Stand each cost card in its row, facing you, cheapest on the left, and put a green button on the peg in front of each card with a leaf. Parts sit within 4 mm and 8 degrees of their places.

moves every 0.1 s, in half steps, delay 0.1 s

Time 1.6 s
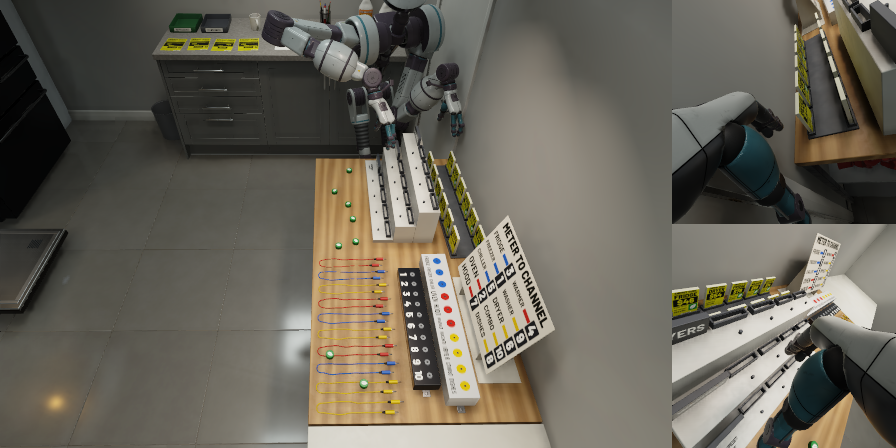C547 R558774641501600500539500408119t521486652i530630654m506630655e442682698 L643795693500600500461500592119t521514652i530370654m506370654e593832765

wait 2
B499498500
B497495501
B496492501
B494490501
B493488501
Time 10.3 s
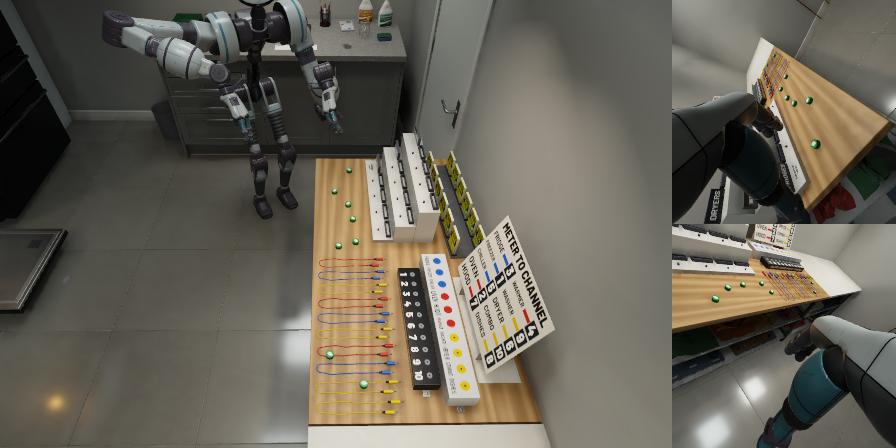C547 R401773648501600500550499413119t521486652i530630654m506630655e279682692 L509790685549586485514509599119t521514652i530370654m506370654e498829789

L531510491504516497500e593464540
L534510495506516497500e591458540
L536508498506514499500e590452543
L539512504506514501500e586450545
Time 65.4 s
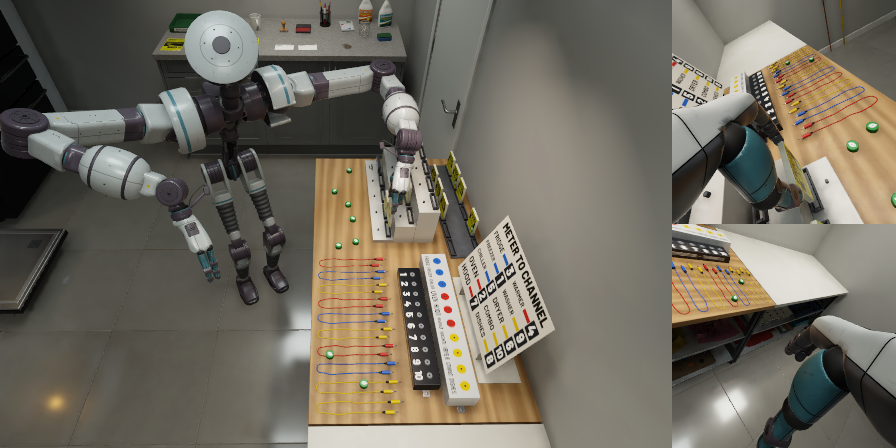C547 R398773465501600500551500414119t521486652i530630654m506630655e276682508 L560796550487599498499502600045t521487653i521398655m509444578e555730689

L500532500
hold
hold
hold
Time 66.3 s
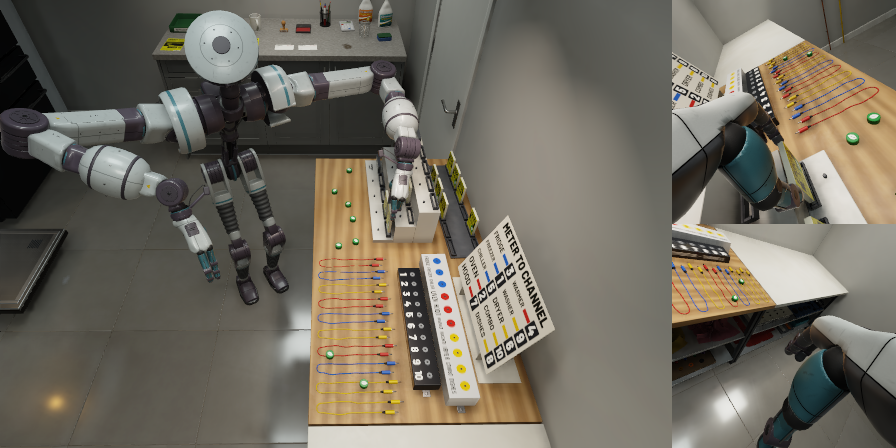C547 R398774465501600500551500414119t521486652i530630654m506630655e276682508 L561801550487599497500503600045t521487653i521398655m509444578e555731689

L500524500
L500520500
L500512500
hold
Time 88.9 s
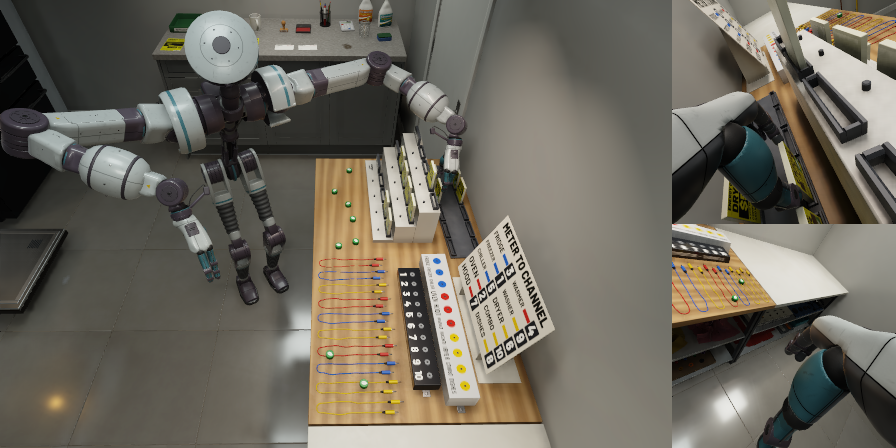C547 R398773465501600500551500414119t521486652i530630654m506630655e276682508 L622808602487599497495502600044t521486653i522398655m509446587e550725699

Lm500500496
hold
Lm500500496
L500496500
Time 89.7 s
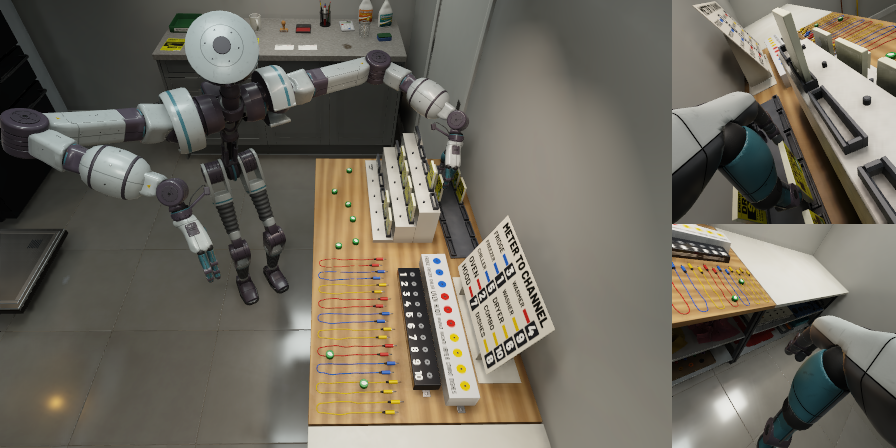C547 R398773465501600500551500414119t521486652i530630654m506630655e276682508 L622798602487599497495502600044t521486653i522398655m509445580e549723701

L500384500
L498384500500502502500
L494386499
L486390498
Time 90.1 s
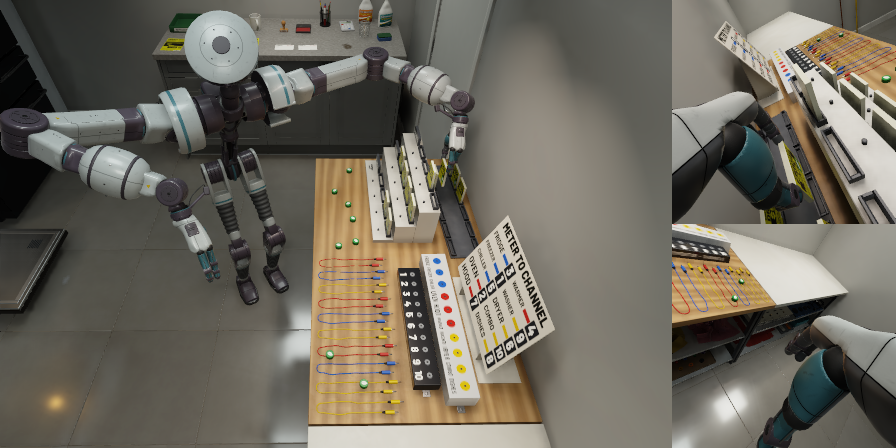C547 R398774465501600500551500414119t521486652i530630654m506630655e276682508 L622772602487599497496502600045t522486653i522398655m509444579e548721703

L464398500e489494518
L439410499e482494529
L415434501e469486545
L401454501498502500500
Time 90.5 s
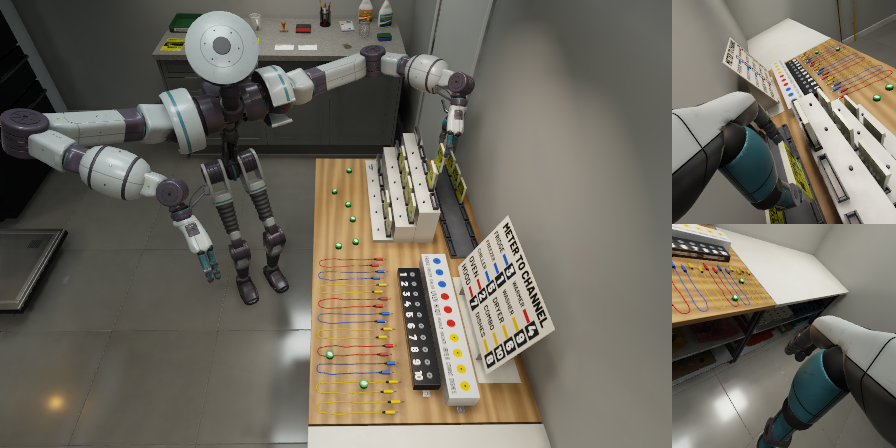C547 R398773465501600500551499414119t521486652i530630654m506630655e276682508 L609756602487599498496502600045t522486653i522398655m509444579e544719709

L389482503500504502500
L387492501
L387498499
L387502499498502502500
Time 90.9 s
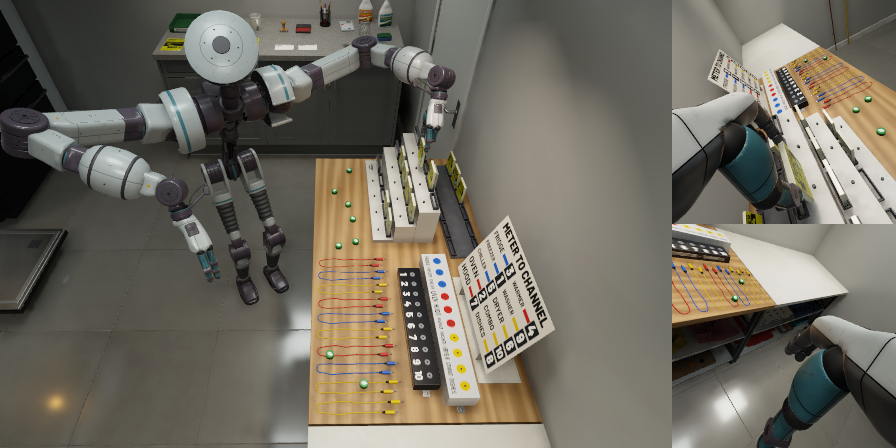C547 R398774465501600500551500414119t521486652i530630654m506630655e276682508 L589754602487599498497502600045t522486653i522398655m509444579e534714721

L387510499498504502500
L389522501
L405542501
L425562502e468494527
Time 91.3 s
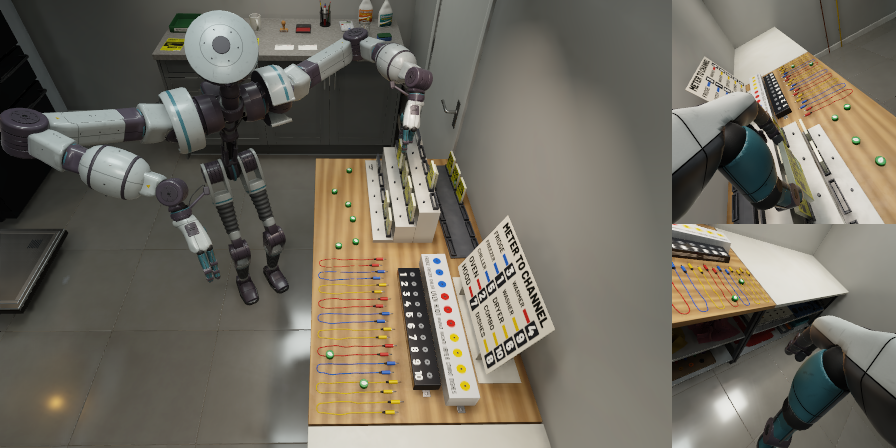C547 R398773465501600500551500414119t521486652i530630654m506630655e276682508 L566759603487599498499502600045t522486653i522398655m509444579e525709729

L449578500
L470588501
L488592500
L496594501500500500500
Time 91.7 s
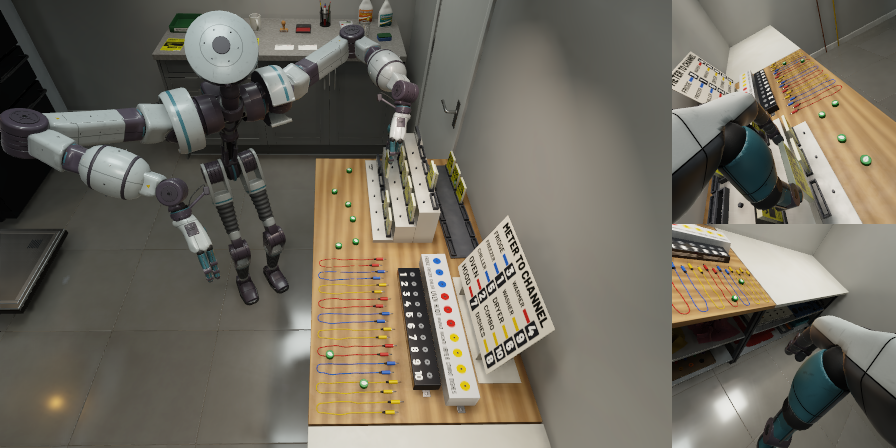C547 R398773465501600500551500414119t521486652i530630654m506630655e276682508 L560775603486599498499502600045t522486653i522398655m509444579e523709731

L500592500
L500590500
L500584500
L498572500e513512490
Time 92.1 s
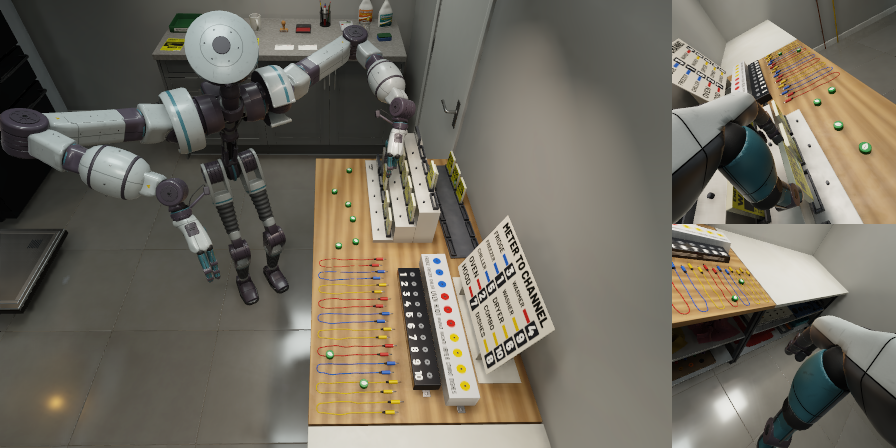C547 R398773465501600500551500414119t521486652i530630654m506630655e276682508 L560793603486599498499502600045t522486653i522398655m509444579e526710729

L498544502
hold
L500498500
hold
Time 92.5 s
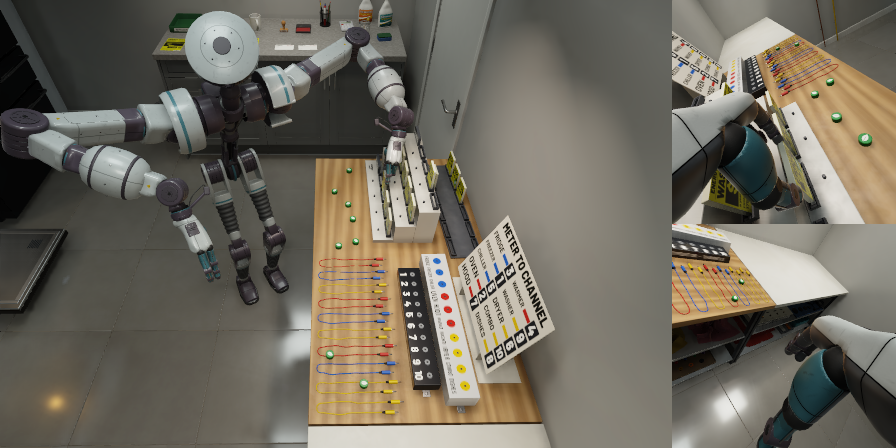C547 R398773465501600500551499414119t521486652i530630654m506630655e276682508 L560798603487599498499502600045t522486653i522398655m509444579e526711728

hold
L502506500
L502512500
L502520500498500500500
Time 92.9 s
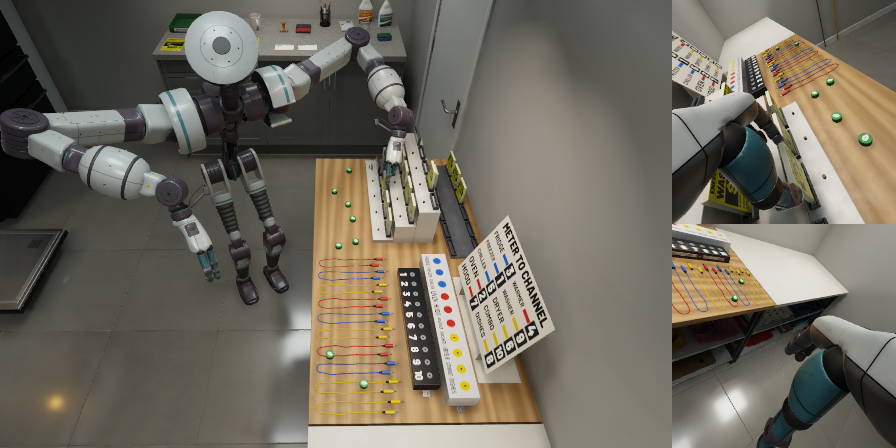C547 R398774465501600500551500414119t521486652i530630654m506630655e276682508 L560800603487599498499502600045t522486653i522398655m509444579e527711728

L500524500
L500524500
L500518500
L500512500
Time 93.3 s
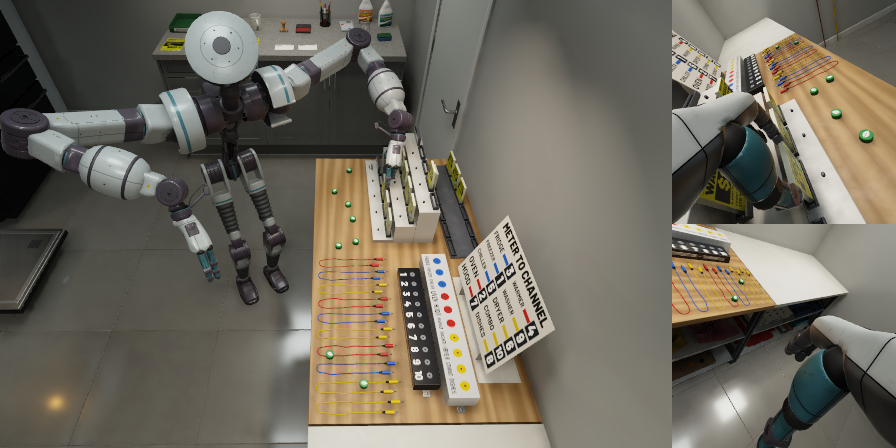C547 R398773465501600500551500414119t521486652i530630654m506630655e276682508 L560804603487599497499503600045t522486653i522398655m509444579e528712727

hold
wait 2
Lt501490499i501510499
L500502500t500501500i500501500
Li500499500
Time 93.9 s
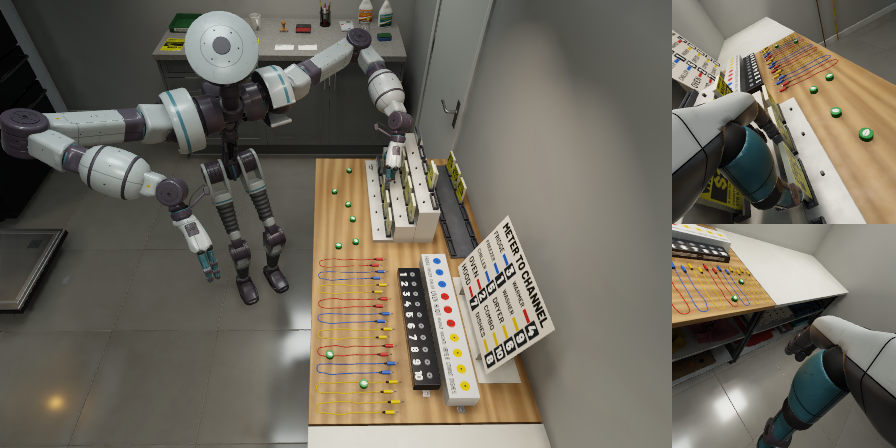C547 R398773465501600500551500414119t521486652i530630654m506630655e276682508 L560805603487599497499503600045t522487653i522397654m509444579e528712727

hold
L500498500t500501500i500499500
L500490500i500499500
L500466500t500502500i500498500
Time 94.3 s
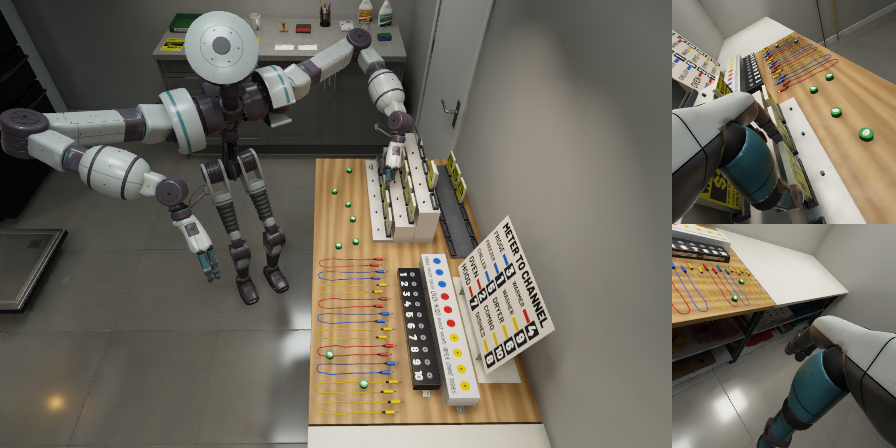C547 R398774465501600500551500414119t521486652i530630654m506630655e276682508 L560805603487599497499503600048t522489653i521395655m509444579e528712727

L500440502i500498500
L502412502i500499500m500501503
L505394503m500500507e480494517
L520390511m500500507e480498517
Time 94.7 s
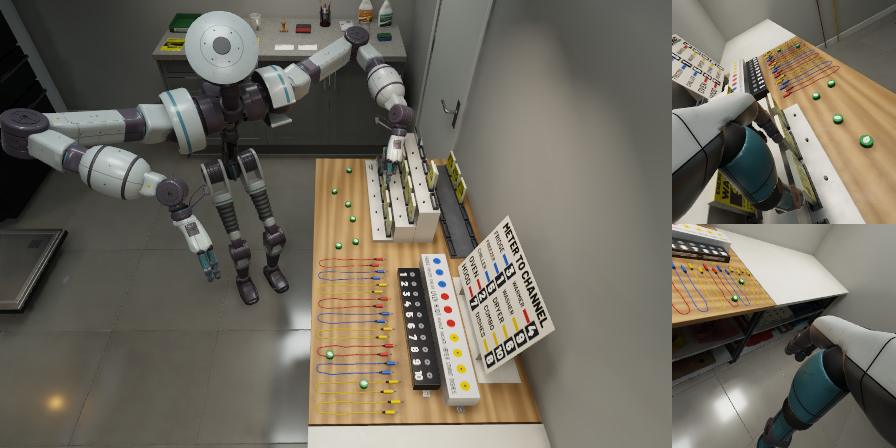C547 R398774465501600500551500414119t521486652i530630654m506630655e276682508 L561792603487599497499503600050t522490653i521394655m509445581e524710730

L538398522500500500500m500500508e486502512
L562422537501500496500m500500506
L580442546500498490500m500501506
L591472555502498488500
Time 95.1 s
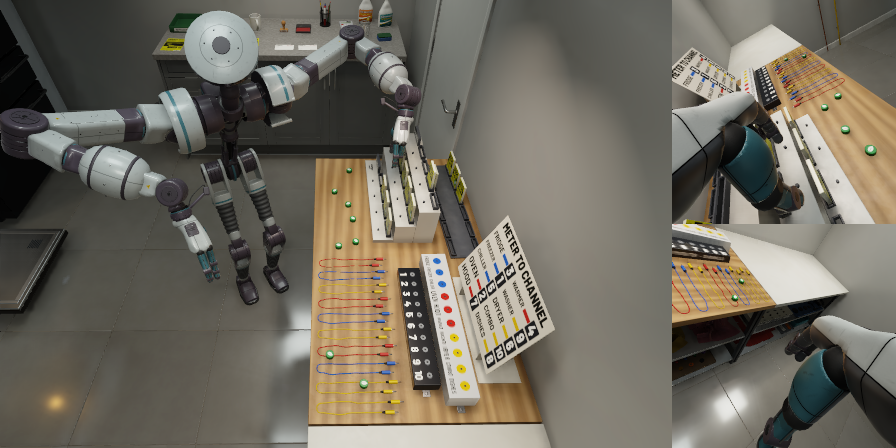C547 R398773465501600500551500414119t521486652i530630654m506630655e276682508 L572772609491600497499503600050t522490653i521394655m509445591e521710733

L598488558502498488500
L600496559502500488500
L600500557502500488500
L598500558502498488500e509514495
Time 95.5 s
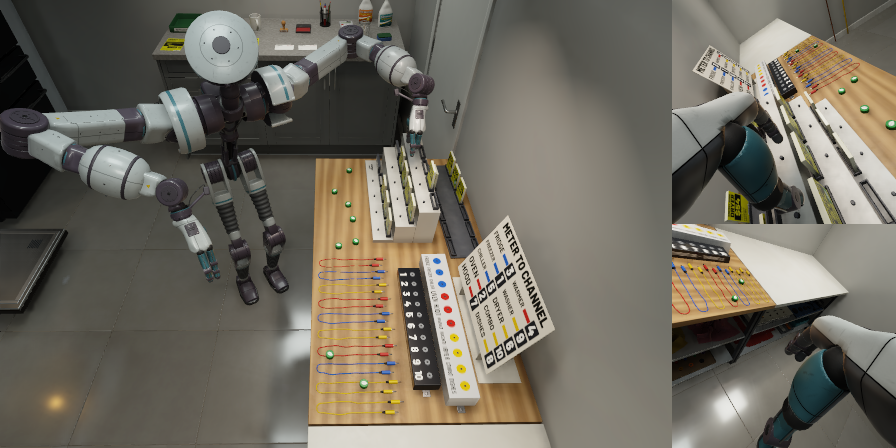C547 R398774465501600500551499414119t521486652i530630654m506630655e276682508 L592770621499600497498503600050t522490653i521394655m509446593e522710733

L598500558502498488500
L598498560502498488500
L598500560502498488500
L598502560502498488500
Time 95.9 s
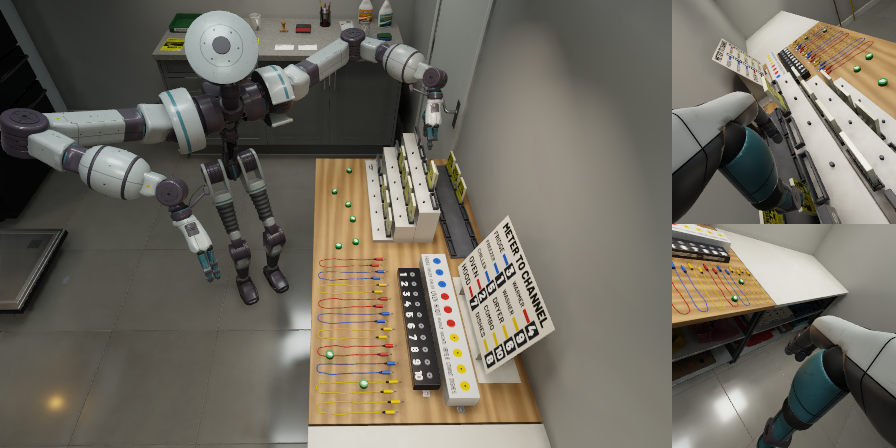C547 R398773465501600500551499414119t521486652i530630654m506630655e276682508 L609770631505600498497502600050t522490653i521394655m509446593e525713730

L600502557502498486500
L600504557502500486500
L596512556502498486500
L589530553502498486500
